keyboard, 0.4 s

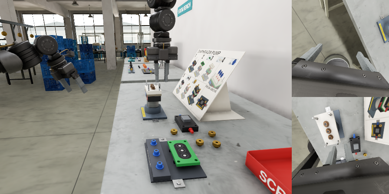R 59 132 666, 0 100 0, 100 0 10, 24. L -310 186 734, 32 91 27, 81 -11 -58, 110. Base. Camera 298, -1 29 96, 100 2 0

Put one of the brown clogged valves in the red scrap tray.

R> a24 f4 w21
